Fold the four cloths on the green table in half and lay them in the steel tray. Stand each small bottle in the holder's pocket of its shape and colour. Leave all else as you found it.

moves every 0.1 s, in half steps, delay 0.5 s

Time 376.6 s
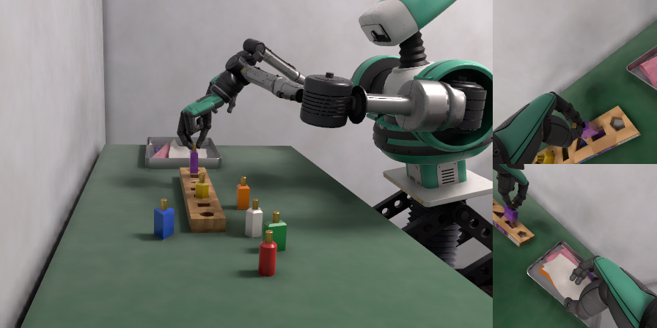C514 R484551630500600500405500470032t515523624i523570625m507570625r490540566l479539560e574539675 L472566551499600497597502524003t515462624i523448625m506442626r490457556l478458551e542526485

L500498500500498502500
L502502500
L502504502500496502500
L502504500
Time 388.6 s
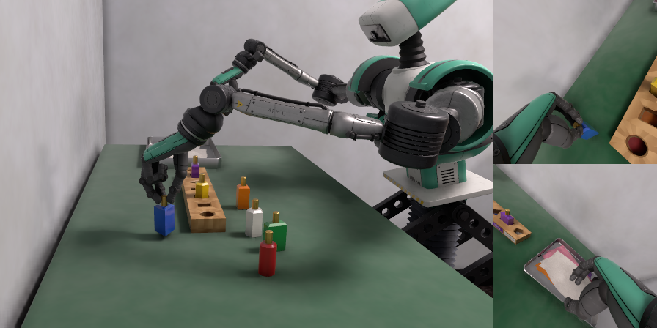C514 R485551633500600500404500471032t515523624i523570625m507570625r490540566l479539560e576537676 L467573468500600500597500476004t516463624i523446625m507443626r490459558l479460553e571533440

L495488570500486502500r500499499l500500499e473488523
L495494574500486500500
L495498574500486500500
L495498574500486500500
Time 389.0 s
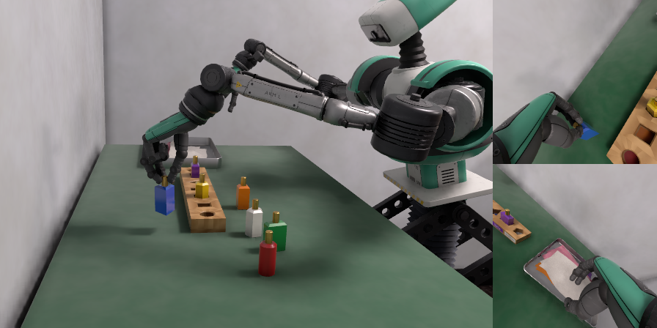C514 R485551633500600500404500471032t515523624i523570625m507570625r490540566l479539560e576537676 L465564477500600500598500482004t515463624i523446625m506443626r490458557l478459552e566529443

L497498574500486502500
L497498574500488502500
L497498574500488500500e468490545
L501500574498486500500e470488547
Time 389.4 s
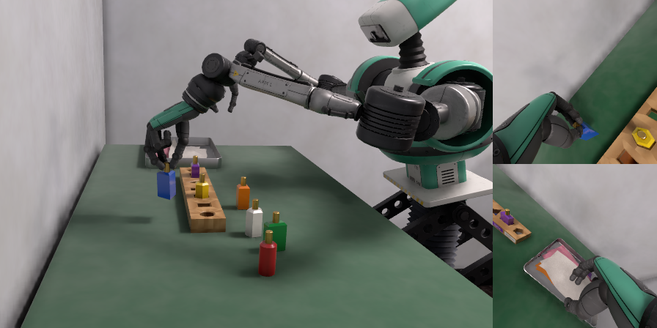C514 R485551633500600500404500471032t515523624i523570625m507570625r490540566l479539560e576537676 L464563490500600500600500491004t515463624i523447625m506443626r490457556l478459551e562528447

L505498574498486500500e472490547
L511500573500486500500e476494543
L517498569500486500500
L525498563500488500500
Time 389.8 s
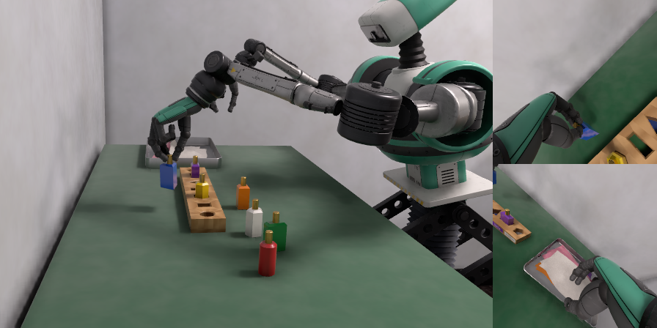C514 R485551633500600500404500471032t515523624i523570625m507570625r490540566l479539560e576537676 L463562506500600499600500501004t515463624i523447625m506443626r490457556l478459551e555527455

L530500555500488502500
L534502543500488500500
L537506533500490500500
L531510523500492500500
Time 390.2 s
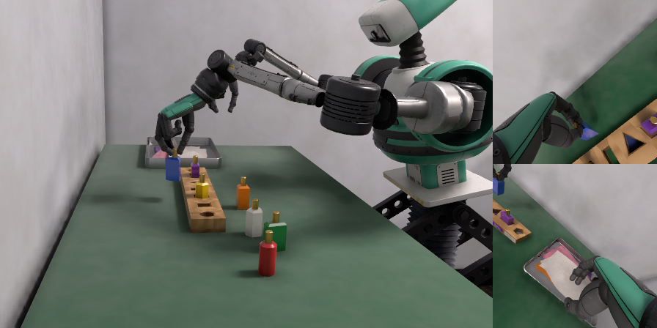C514 R485551633500600500404500471032t515523624i523570625m507570625r490540566l479539560e576537676 L465563524500600499599500512004t515463624i523447625m506443626r490457556l478459551e548525468

L523514517
L514516509
L506514504
L500506500
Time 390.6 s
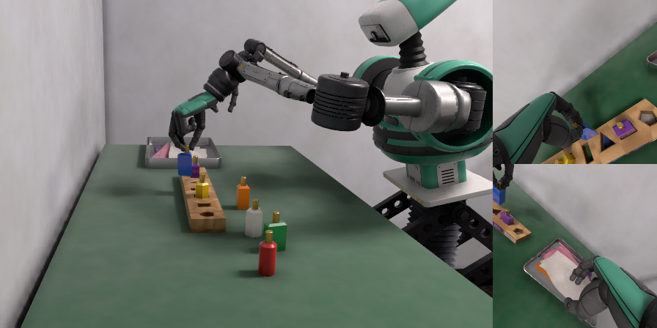C514 R485551633500600500404500471032t515523624i523570625m507570625r490540566l479539560e576537676 L470563534500600498598500521004t515463624i523447625m506443626r490457556l478459551e546525472

hold
hold
hold
L502502500502500504500e502496492
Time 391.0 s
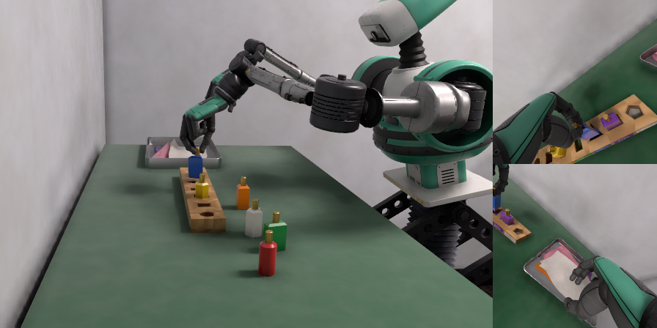C514 R485551633500600500404500471032t515523624i523570625m507570625r490540566l479539560e576537676 L475566538500600498597501524004t515463624i523447625m506443626r490457556l478459551e545526473

L502506500504500508500
L502506500t498491497i500502499m500507496
hold
L502504500500500502500
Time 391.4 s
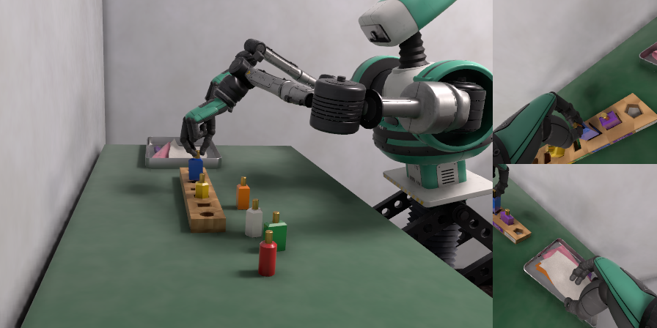C514 R485551633500600500404500471032t515523624i523570625m507570625r490540566l479539560e576537676 L475567538500600498597500524004t515463624i523447625m506443626r490457556l478459551e545527473

L502506500
L500508500
L500508500
L500510500
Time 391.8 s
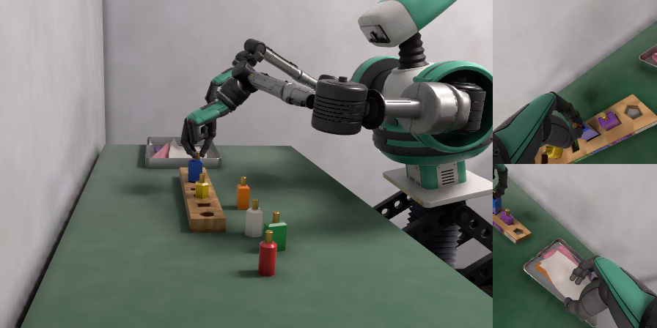C514 R485551633500600500404500471032t515523624i523570625m507570625r490540566l479539560e576537676 L475568538497600500597503524003t515463624i523447625m506443625r490457556l478459551e546527471

L502510500
L500510500
L500510500
L500510500
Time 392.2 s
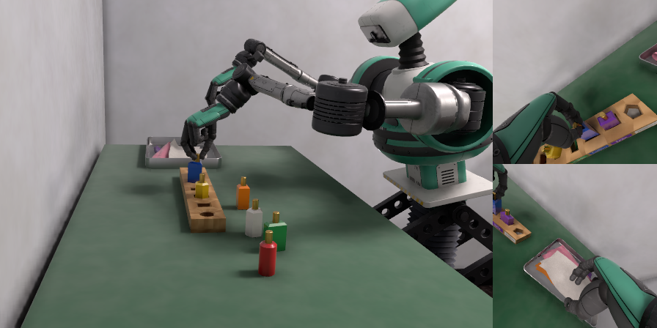C514 R485551633500600500404500471032t515523624i523570625m507570625r490540566l479539560e576537676 L475569538496600500597504524003t515463624i523447625m506443625r490457556l478459551e546528471

L502510500
hold
hold
hold
